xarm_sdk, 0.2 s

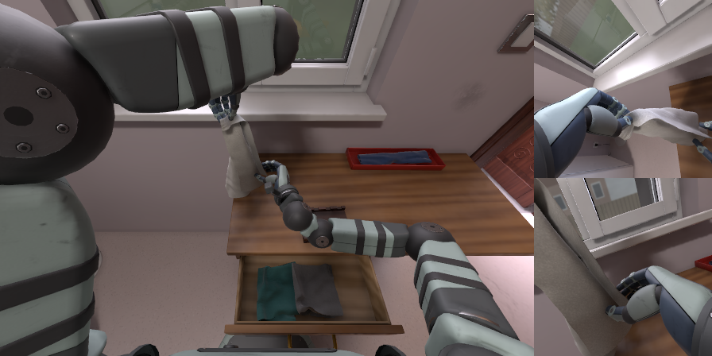R 550 16 954, 54 77 -33, 84 -54 11, 30, tips 13 18 105, 17 61 106, 3 61 106, -10 61 102. L 549 86 1144, 1 1 -100, -77 -64 -1, 0, tips 13 -39 102, 16 -50 105, 3 -47 104, -11 -45 102. Base. Head 0 50. Camera 132 -1 1420, 64 0 -77, 0 -100 0
right.set_servo_cartesian([549.9, 16.4, 953.9, 161.9, -69.5, 74.5])
right.set_gripper_position(317)
right.move_thumb(12.8, 18.0, 104.6)
right.move_index(17.4, 60.6, 105.6)
right.move_middle(3.0, 60.7, 105.7)
right.move_ring(-10.4, 60.9, 101.9)
left.set_servo_cartesian([549.0, 86.2, 1143.6, -179.5, 0.0, -50.0])
left.set_gripper_position(0)
left.move_thumb(13.4, -39.4, 101.5)
left.move_index(16.2, -50.3, 104.8)
left.move_middle(2.9, -47.2, 104.1)
left.move_ring(-10.7, -44.7, 102.3)
base.move(0.0, 0.0, 0.0)
head.move(0.1, 50.0)

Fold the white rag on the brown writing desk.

right.set_servo_cartesian([551.3, 18.9, 953.0, 161.9, -69.6, 74.4])
right.set_gripper_position(319)
right.move_thumb(13.0, 17.6, 104.5)
right.move_middle(3.0, 60.6, 105.3)
right.move_ring(-10.4, 61.1, 101.9)
left.set_servo_cartesian([549.1, 86.0, 1143.6, -179.5, 0.0, -50.0])
left.move_thumb(16.2, -57.0, 92.2)
left.move_index(16.5, -35.1, 98.7)
left.move_middle(3.5, -42.5, 101.7)
base.move(0.0, -0.1, 0.0)
head.move(0.3, 50.1)
